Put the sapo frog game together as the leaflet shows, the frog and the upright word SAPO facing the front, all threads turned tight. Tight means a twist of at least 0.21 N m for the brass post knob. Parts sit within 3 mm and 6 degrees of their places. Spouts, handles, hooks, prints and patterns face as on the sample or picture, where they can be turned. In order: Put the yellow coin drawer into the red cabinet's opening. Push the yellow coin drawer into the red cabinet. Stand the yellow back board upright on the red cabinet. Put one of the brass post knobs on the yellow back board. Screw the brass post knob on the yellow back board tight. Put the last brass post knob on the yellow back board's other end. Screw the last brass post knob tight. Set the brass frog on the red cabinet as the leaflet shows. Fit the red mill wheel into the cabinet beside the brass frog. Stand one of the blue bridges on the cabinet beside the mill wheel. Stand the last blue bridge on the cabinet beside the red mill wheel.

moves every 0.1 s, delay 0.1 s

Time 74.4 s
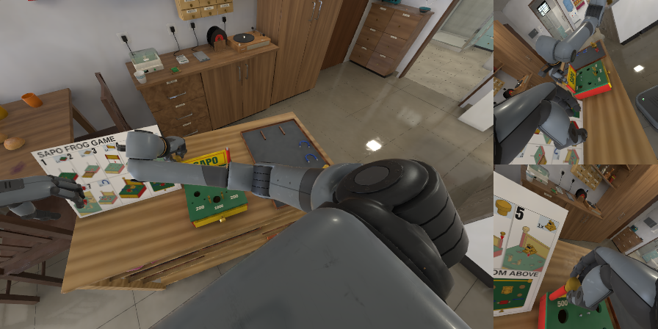C555 R432637358499600500522500598021t515527624i525566624m506563624r487542557e515604314 L381610297500600499427500432035t517479623i526428625m506427624r485427621e378564197 E467554

hold
Rt504513497
Rt502506499i500497500m500498500
R498501502500499500500t499500500i500499500m500501500
R497501502500492500500t500499500i500501500
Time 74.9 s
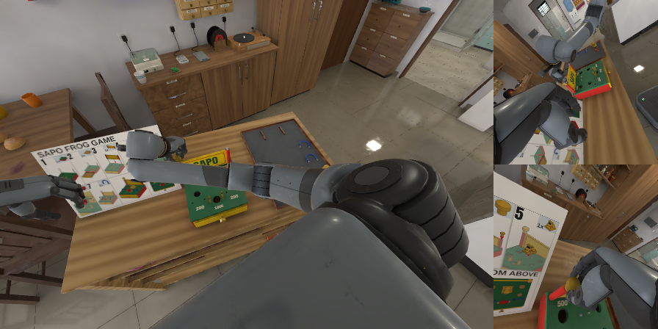C555 R432637358499600500522500598022t516526624i525566624m506563624r486543557e515604314 L381610297500600499427500432035t517479623i526428625m506427624r485427621e379564197 E467554

R498501501500483500500t500499500i500502500m500502500
R499500500500471499500t501499500i500503500m500502500
R500500499500457499500t501498500i500504500m500503500e540500517
R501500499501448500500t500496500i500502500m500504500
R502500499500446501500m500502500
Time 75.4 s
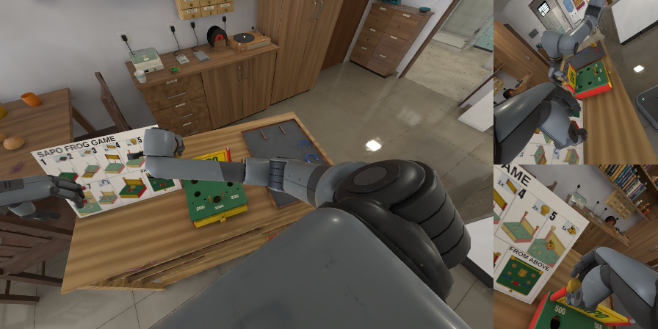C555 R432638357501600500459500591030t516522624i526570624m506568625r486543557e531604320 L381610297500600499427500432035t517479623i526428625m506427624r485427621e379564197 E467554

R501498499500446501500t500499500m500503500r500498504
R500499499500446500500t501501500i500501500r500498506e527475523
R499499500500446500500r500498507
R500499501500447500500r500499505
R501499501500449500500r500500504
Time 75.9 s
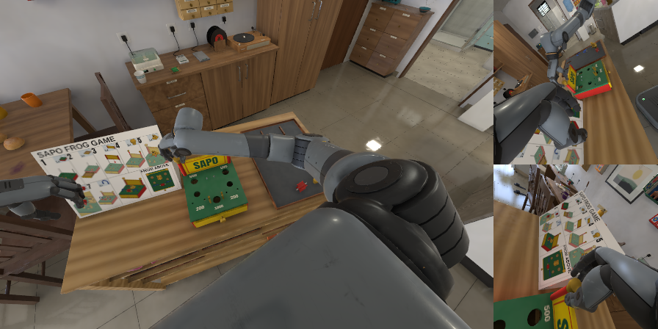C555 R432638357501600500402501522033t516522624i526571624m506571625r487540563e543594330 L381610297500600499427500432035t517479623i526428625m506427624r485427621e379564197 E467554

R500499501499450500500
R500499501499448500500
R499498500500447501500
R499498499499451501500
R499498498499461500500
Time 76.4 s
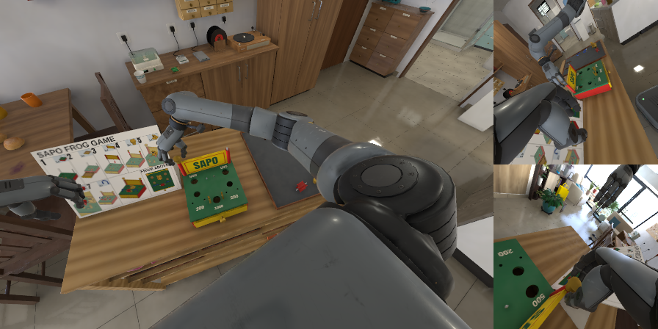C555 R432638357499600501427500431033t516522624i526571624m506571625r487541566e529581336 L381610297500600499427500432035t517479623i526428625m506427624r485427621e379564196 E467554

R500499498500474499500
R501499499500488499500
R501499499
hold
hold
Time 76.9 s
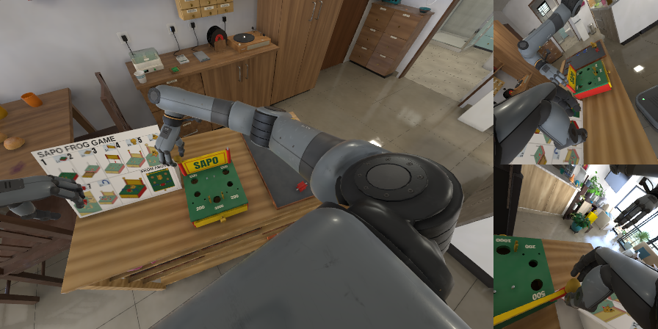C555 R433637357500600500453500412033t516522624i526571624m506571625r487541566e515576335 L381610297500600499427500432035t517479623i526428625m506427624r485427621e379564197 E467554

R500500500500501500500t500506500i500496500m500495500
R499500500500502500500
R500500501500503500500t500501500i500496500m500495500
R500499500500503500500i500496500m500495500
R500499499500503500500i500496500m500495500
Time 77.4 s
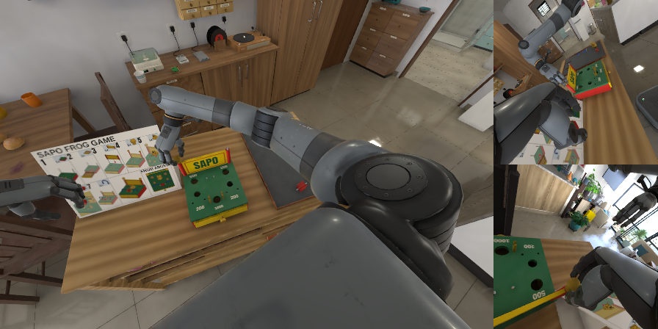C555 R433637357500600500450500413026t517524624i525567624m506566625r487541566e516577335 L381610297500600499427500432035t517479623i526428625m506427624r485427621e379564197 E467554

R500500500500505500500i500495500m500494500
R501500501500512500500t501506499i500499500m500499499
R501500501500521500500t501511498i500499499m500498498r500500499
R501500501500535500500t502516496i500496498m500496497r500500497
R501500500500547500500i500494498m500494497
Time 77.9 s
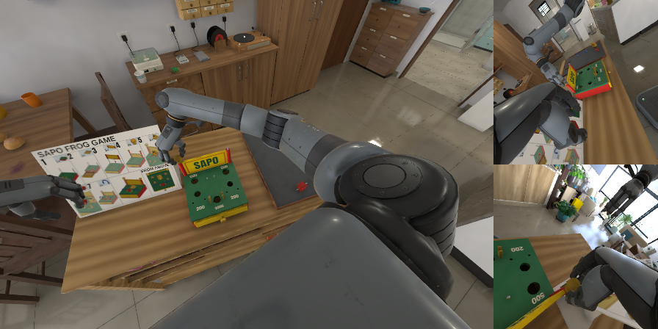C555 R433638357501600500423501436022t516526624i525565624m506563624r487541565e528581336 L381611297500600499427500432035t517479623i526428625m506427624r485427621e379564196 E467554

R501500499499551501500i499493498m500494498r500500497
R500500498499550501500m500493498r500500497e532524488
R499500498499550501500
R499500499500550501500r500500497e509529481
R499500499500550500500
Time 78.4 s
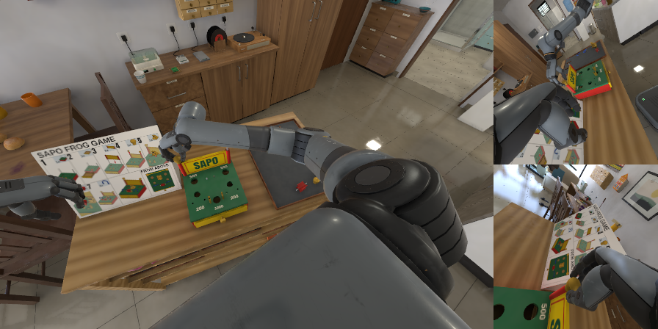C555 R432638357500600499401500517021t516527623i525565624m506563624r487541561e542591332 L381611297500600499427500432035t517479623i526428625m506427624r485427621e379564196 E467554

R499500499500552500500r500501497
R499500500500553500500
R499500500500554499500
R499500500500554499500m500494498r500501498
R499501501500552499500e455503483
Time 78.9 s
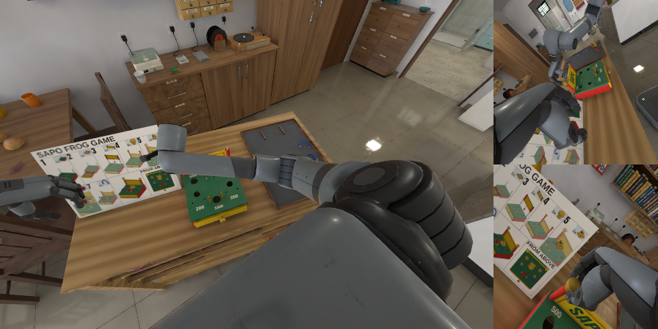C555 R432637358499600499461500592021t516526623i525565624m506563624r487542558e533604320 L381610297500600499427500432035t517479623i526428625m506427624r485427621e379564197 E467554

R499501500500545499500e460495490
R500500500500534499500
R500500500500519499500
R499500500500508499500
hold
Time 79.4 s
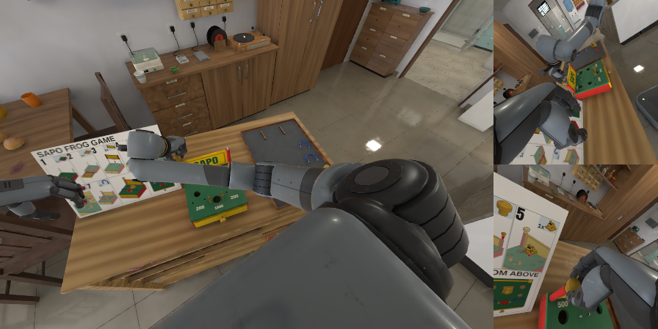C555 R432637358499600500522500597021t516526623i525565624m506563624r486542556e515604314 L381610297500600499427500432035t517479623i526428625m506427624r485427621e379564197 E467554

hold
R499500501500498499500t503512498i500495499m500495498
R499500501500496499500t501505499i500498499m500498499
R499500501500489499500t500500499i500501500m500501500
R499500500500479499500t500499500
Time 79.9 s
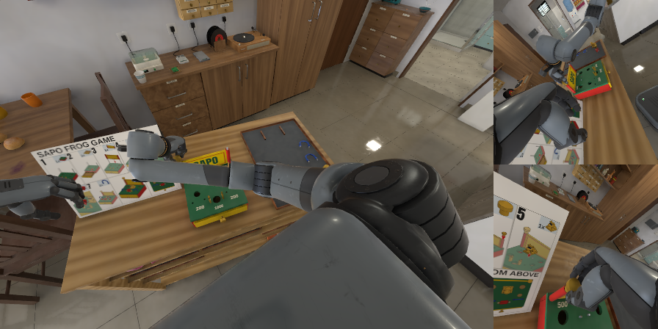C555 R432637358499600500518500598022t516525624i525565624m506563624r486542556e516604315 L381610297500600499427500432035t517479623i526428625m506427624r485427621e379564197 E467554

R499501500500464500500t500499500i500502500m500502500e533499515
R499501500500452500500t500499500i500503500m500502500
R501500499500447500500t500497500i500504500m500504500
R502500499500446499500t500497500
R501499499500446500500t500498500i500502500m500504500r500499502e531479522
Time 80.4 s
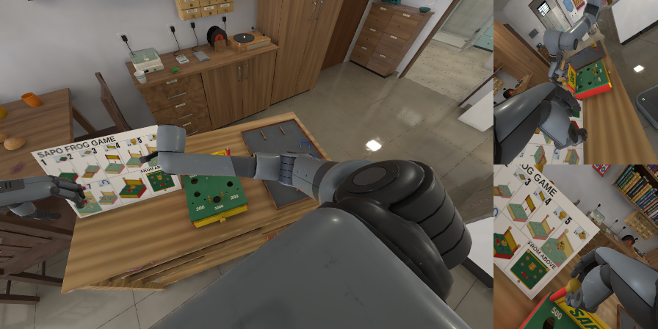C555 R432638358500600500443500582030t516521623i526569624m506567625r486542556e533603322 L381611297500600499427500432035t517479623i526428625m506427624r485427621e379564197 E467554

R500499500500446500500t501501500i500502500m500504500r500499505
R500499500500448500500r500498506
R500500500500450500500r500498506
R501500501500451500500r500499505
R501499502500451500500r500500504
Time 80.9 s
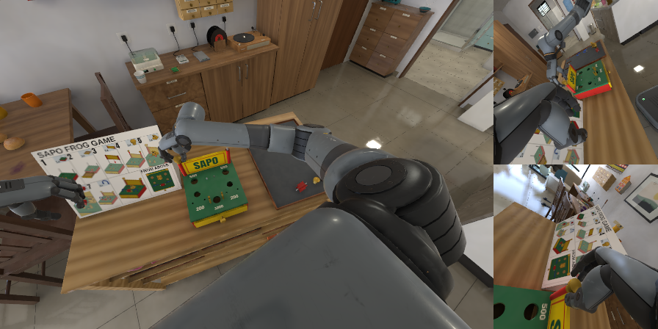C555 R432638357501600501400501497033t517522623i526571624m506572625r487540563e542589333 L381611297500600499427500432035t517479623i526428625m506427624r485427621e379564196 E467554

R500499501499450500500
R499498500499447500500
R499498498499453500500
R499499498499463500500
R500499498500477500500
